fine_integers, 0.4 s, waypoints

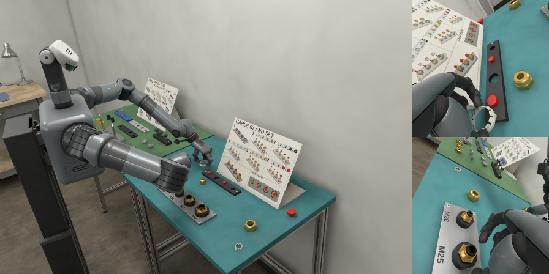R 432 -6 66, 0 1 -100, 27 96 1, 23, tips 17 19 107, 26 73 109, 6 44 75, -13 40 66. L 620 140 50, 0 0 -100, -60 80 0, 19, tips 17 -21 108, 26 -70 109, 6 -44 70, -13 -41 63. Base. Camera 68 -1247 959, 34 82 -45, 90 -42 -9
43247,-600,6625,-4257,-31115,-210,2272,1704,1914,10741,2636,7297,10888,560,4374,7459,-1312,4034,6641,61977,13990,4981,-9920,29758,49,1930,1699,-2118,10764,2607,-7001,10908,560,-4394,7038,-1328,-4118,6258,0,0,0

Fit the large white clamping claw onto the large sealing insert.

46002,-16305,6480,-7571,-30426,-89,2279,1697,1887,10790,2617,7339,10882,560,4386,7392,-1318,4033,6651,56351,2775,7686,-8340,30260,-2,1670,1715,-2275,10681,2608,-6709,10809,560,-4394,7027,-1317,-4128,6259,0,0,0
